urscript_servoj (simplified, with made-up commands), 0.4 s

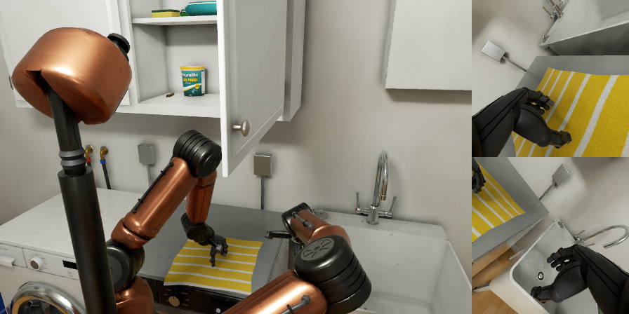R joints 7 57 51 95 -87 41 40, 524 102 1013, 1 -1 -100, 74 67 0, 50, tips 13 10 105, 18 71 105, 3 72 105, -10 73 102. L joints -26 44 -65 140 -24 -33 39, 372 352 905, 1 0 -100, -84 -54 0, 54, tips 13 -6 105, 17 -72 105, 4 -73 105, -10 -73 102. Torso joints 135. Camera -19 -559 1629, 43 84 -33, 89 -46 -2
right: servoj([0.1247, 0.9991, 0.8854, 1.6641, -1.5125, 0.7239, 0.6929])
right: rq_move(98)
right: set_thumb([0.013, 0.010, 0.105])
right: set_index([0.018, 0.071, 0.105])
right: set_middle([0.003, 0.072, 0.105])
right: set_ring([-0.010, 0.073, 0.102])
left: servoj([-0.4589, 0.7662, -1.1375, 2.4422, -0.4203, -0.5809, 0.6824])
left: rq_move(85)
left: set_thumb([0.013, -0.006, 0.105])
left: set_index([0.017, -0.072, 0.105])
left: set_middle([0.004, -0.073, 0.105])
left: set_ring([-0.010, -0.073, 0.102])
set_torso([0.135])

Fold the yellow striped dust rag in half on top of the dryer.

right: servoj([-0.0880, 1.1662, 0.8358, 1.5145, -1.5856, 0.7442, 0.7702])
right: rq_move(85)
right: set_thumb([0.013, 0.006, 0.105])
right: set_index([0.018, 0.072, 0.105])
right: set_middle([0.003, 0.073, 0.105])
left: servoj([-0.3298, 0.7185, -1.1842, 2.4280, -0.4855, -0.5871, 0.7123])
left: set_thumb([0.012, -0.006, 0.105])
left: set_middle([0.004, -0.073, 0.106])
left: set_ring([-0.011, -0.073, 0.102])
